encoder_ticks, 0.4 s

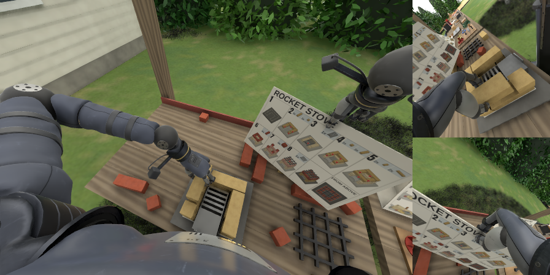R joints 111 62 -96 124 69 -102 97, 481 -297 1159, -1 0 -100, 77 -64 -1, 0, tips 15 38 124, 24 50 125, 6 51 125, -10 43 56, -22 42 51. L joints 89 51 -117 132 87 -36 -26, 306 84 943, 0 1 -100, 18 98 1, 41, tips 16 -26 124, 24 -82 126, 7 -82 125, -10 -43 56, -22 -42 51. Torso joints 761. Base. Camera 123 15 1464, 59 12 -80, 21 -98 0
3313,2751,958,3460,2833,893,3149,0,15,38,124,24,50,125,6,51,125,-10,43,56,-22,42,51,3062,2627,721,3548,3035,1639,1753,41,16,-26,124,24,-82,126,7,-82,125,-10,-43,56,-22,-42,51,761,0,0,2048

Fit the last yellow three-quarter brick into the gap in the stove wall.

3314,2752,959,3461,2834,892,3149,0,17,58,116,21,41,121,5,44,121,-10,42,57,-21,41,51,3015,2614,705,3519,2986,1667,1752,27,20,-66,105,21,-59,122,6,-59,119,-10,-43,56,-21,-41,52,762,0,0,2048
